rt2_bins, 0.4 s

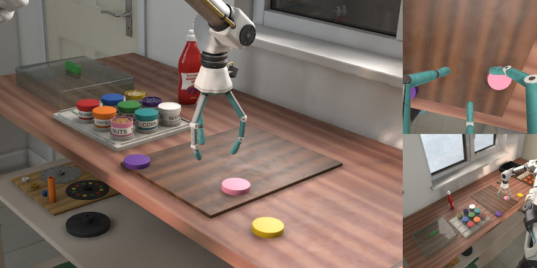R 152 -710 1015, 0 0 -100, -87 -50 0, 88, tips 0 -50 199, 43 25 200, -43 25 200. Base. Camera -1226 -797 1603, 93 7 -37, 9 -100 2

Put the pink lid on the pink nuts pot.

0 97 90 105 128 128 128 127 128 128 128 128 128 128 128 128 128 128 128 128
